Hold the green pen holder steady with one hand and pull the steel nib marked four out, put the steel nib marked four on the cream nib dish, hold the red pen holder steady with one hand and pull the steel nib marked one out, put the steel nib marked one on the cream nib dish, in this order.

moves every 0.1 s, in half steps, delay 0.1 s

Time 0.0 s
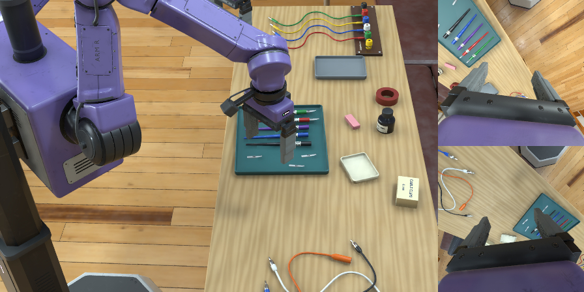C542 R516723500500600500437500577094e442629511 L499713601500600500436500577094e415651595

hold
R500500502 L502502498500502500500
R501500504500496500500 L505504495500504498500
R504502513500488500500 L516514486503512494500e507510509
R511502524500478500500 L530526476503522490500e511518510
R518504541502462500500 L545540466504532486500e518528513
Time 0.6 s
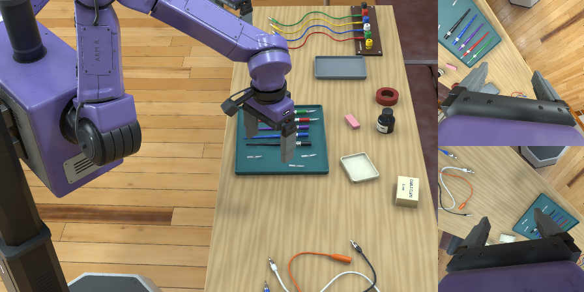C542 R516723501500600500436500577094e443629511 L499714600501600500438500578094e416651595

R526506560502446500500 L557548458505540482500e523534507
R533510577504430501500 L561560452507544481500e527540508
R537512592504420501500 L564570450507544481460e530548500
R541512599504412501500 L564582450507544479460e532554503
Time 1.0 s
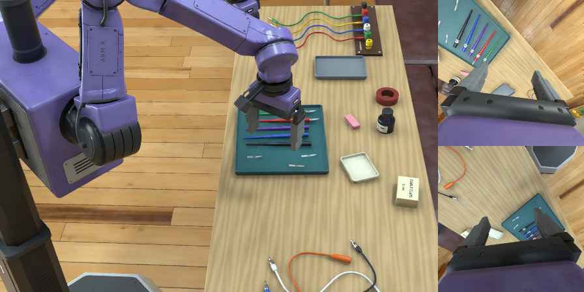C542 R520724510500600501416499554094e447629510 L508722593510599502457502590094e420657597

R542512603504410501500 L564594450505546479460e534564503
R542510603504408501500 L562600450505546479465e536574505
R544510603504408501460 L559604452507544481500e535582497
R544510603504408501460 L552596459506536483500e529580494
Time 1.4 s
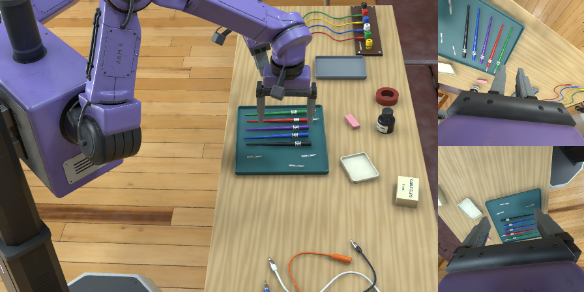C542 R527726528498600502400498504094e457631510 L519737585522598501483502599019e426668597

R544512601504408501460 L539584469504528486500e523568493
R542512601504408501475 L525564481501518490500e514552500
R542514603504408501500 L511542492e507534505
R542520603506408501500 L505522497e504518503
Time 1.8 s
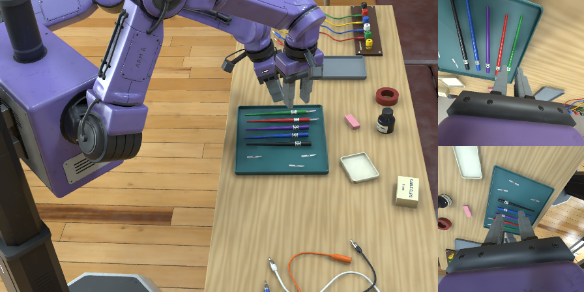C542 R535728545495600502413497450030e469636512 L527752579529596499502500600019e430681596

R542532603506408501500 Le502508502
R542544599504410501500
R541554595504416501500
R535558584504426499500
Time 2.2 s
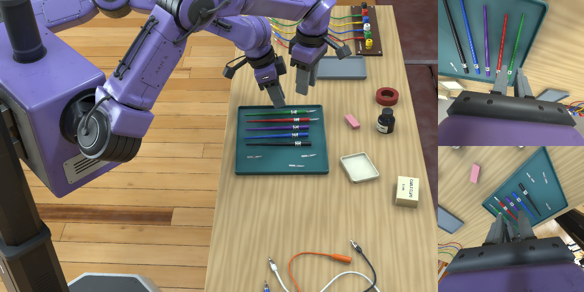C542 R542733563493600501453498412030e482647517 L527755578531595499503500600019e431683597

R529560569504440499500 L500500502
R519558549504456499500
R512554530502472500500
R506544515502484498500
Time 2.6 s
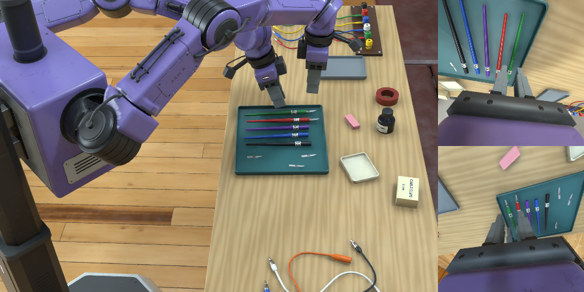C542 R547743576493600500490499401030e491662524 L527755578531595499503500600019e431683597

R503530507
R502516502
hold
hold
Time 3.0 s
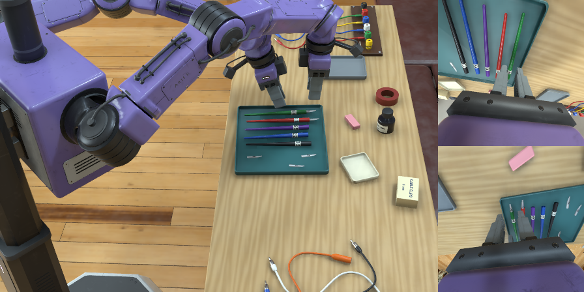C542 R548749578493600500497500400030e492666525 L527755578531595499503500600019e431683597

hold
hold
R498500500 L500506500
L500514500
L500526500
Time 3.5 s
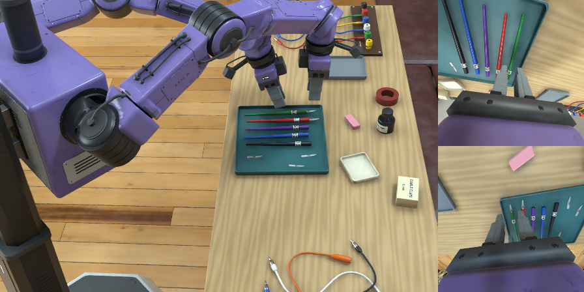C542 R548750578493600500497500400030e492666525 L527756578531595499503500600019e431683597

R500502500 L500532500
L500536500
L500536500
L500526502500500498500
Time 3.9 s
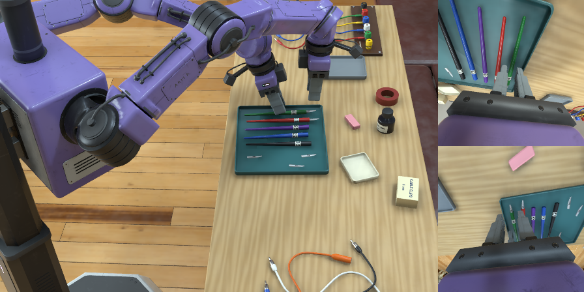C542 R548750578493600500497500400030e492666525 L527761578531595499503500600019e431686596

R500500500 L500514500
hold
R502502500 L500500500
hold
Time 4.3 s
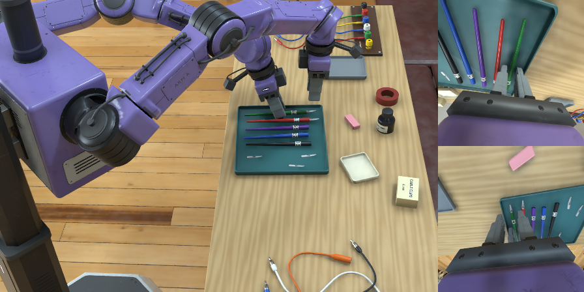C542 R548750578493600500497500400030e492667525 L527764578531595499503500600019e432688596

L500500500500500500481
hold
hold
hold
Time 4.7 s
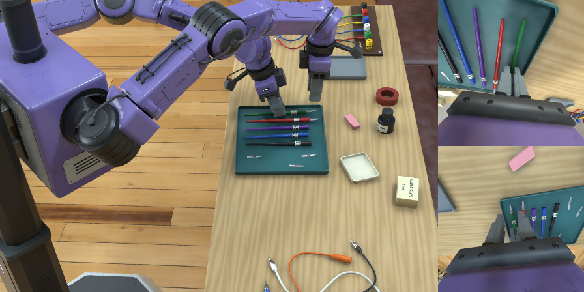C542 R548750578493600500497500400030e492667525 L527764578531595499503500600008e432688596

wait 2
L500496500
L500490500
L500482500
L500474500
L498470500
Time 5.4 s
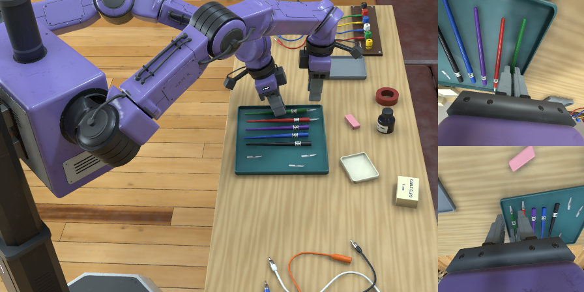C542 R548750578493600500497500400030e492667525 L528763578531595499503500600008e431687596

L498472500500502500500
L498480500
hold
hold
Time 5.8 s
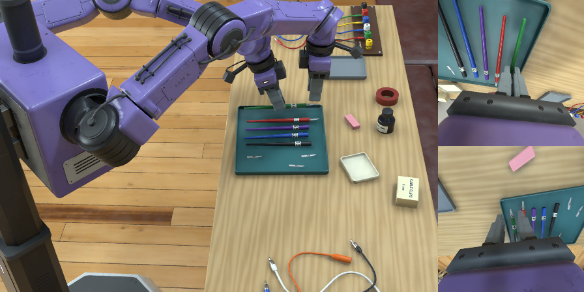C542 R548750578493600500497500400030e492667525 L527758578531595499504500600008e431684597

hold
R500504500
R500510500 L500498500
R502520498
R504526499
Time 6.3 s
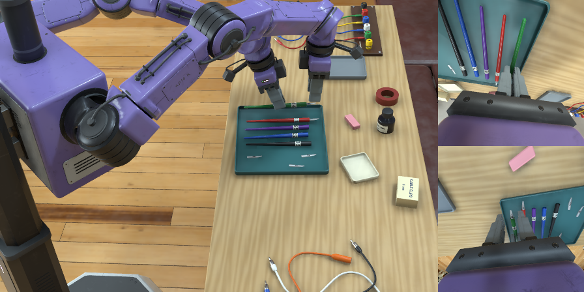C542 R548751578493600500497500400030e493667525 L527757578531595499504500600008e431684597

R504532499
R502532500
R500524500
R500514500
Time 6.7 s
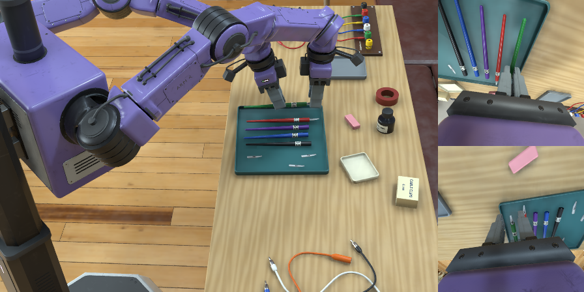C542 R549756578493600500497500400030e494670526 L527757578531595499504500600008e431684597

hold
hold
hold
R500500500500500500470
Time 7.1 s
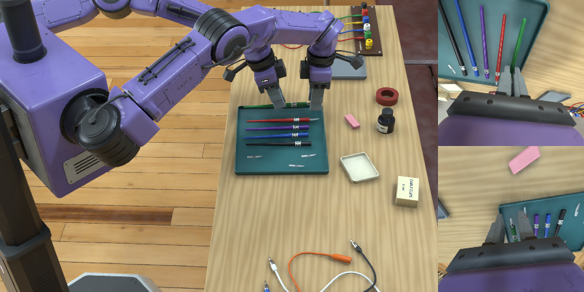C542 R549758578493600500497500400030e494671526 L527757578531595499504500600008e431684597

hold
hold
hold
R502500500
R506500499
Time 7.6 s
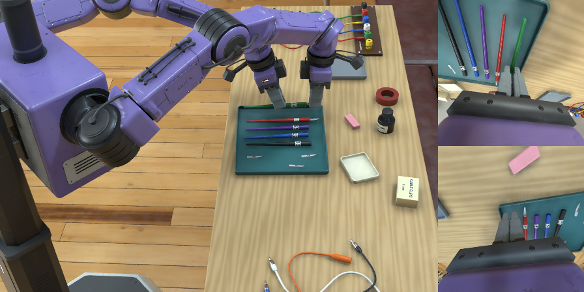C542 R549758578493600500497500400006e494671526 L527757578531595499504500600008e431684597

R512500500
R520498499
R525498497
R525498497
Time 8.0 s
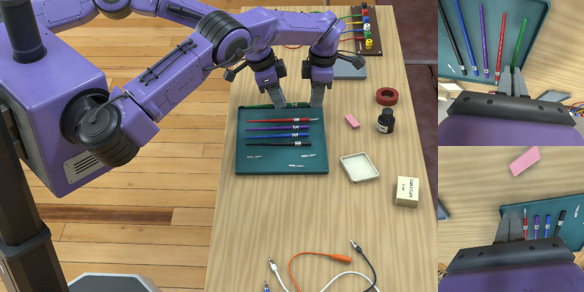C542 R550758578492600500497500400006e495673526 L528757579532595499504500600008e431684596

R518498499
hold
hold
hold
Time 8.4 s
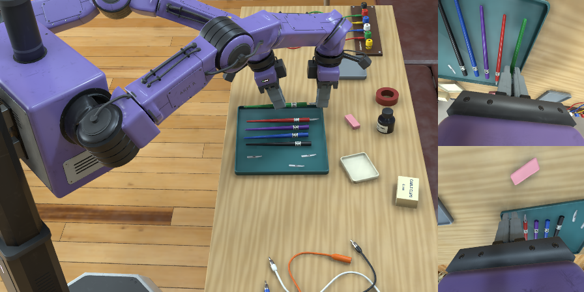C542 R553758577493600500497500400006e496676526 L527757578531595499504500600008e431684597

R500492500 L500506500
R500484500 L500512500
R503472492 L500522500500498500500
R505466480 L500526500
R515462450500498500500 L500528500
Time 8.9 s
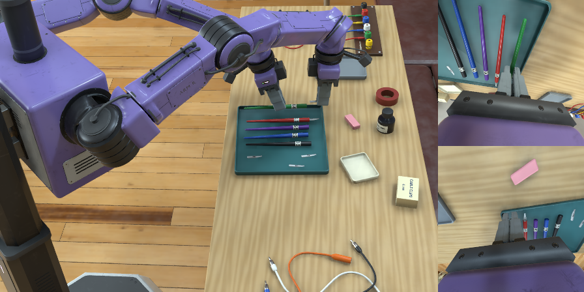C542 R554755577493600500497500400006e496675526 L528759579531595499504500600008e431685596

R524464419e504448458 L498526500
R534476390500496500500 L500518500
R538488376500494500500
R541496370
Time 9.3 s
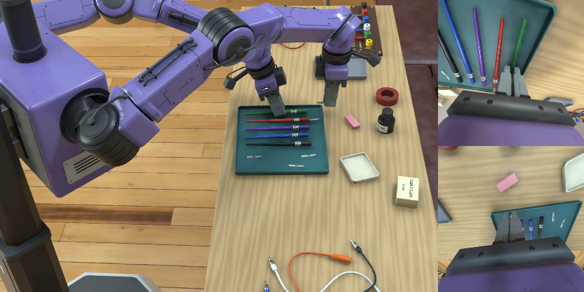C542 R557750568494600501498500400006e496667519 L527763579531595499503500600008e432687596

R541500368498494502500 L500500500500500500510
R541504368498494502500 L500500500500500500503
R541510370
R537522380500496500500 L500492500
